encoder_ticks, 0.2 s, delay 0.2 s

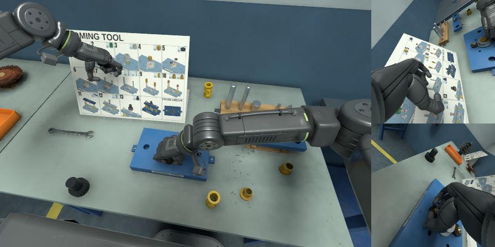R joints 78 20 -102 115 66 -44 10, 338 98 43, 0 0 -100, -1 100 0, 9, tips 14 24 91, 14 55 92, 5 36 62, -8 34 55, -18 33 50. L joints 99 72 -96 95 116 -62 -41, 515 321 191, 0 0 -100, -53 85 0, 26, tips 13 -13 91, 13 -66 92, 6 -37 63, -9 -34 56, -18 -33 50. Torso joints 714. Base. Head 9 53. Camera 126 14 546, 59 10 -80, 16 -99 0
2936,2273,887,3357,2802,1551,2164,9,14,24,91,14,55,92,5,36,62,-8,34,55,-18,33,50,3169,2867,953,3123,3367,1341,1585,26,13,-13,91,13,-66,92,6,-37,63,-9,-34,56,-18,-33,50,714,0,0,2048,2155,2654

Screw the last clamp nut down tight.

2939,2247,894,3301,2847,1559,2120,9,15,25,90,14,55,91,5,36,62,-8,34,56,-17,33,49,3169,2864,953,3121,3367,1341,1584,26,13,-13,91,13,-65,92,6,-37,62,-9,-34,55,-18,-33,49,714,0,0,2048,2155,2654
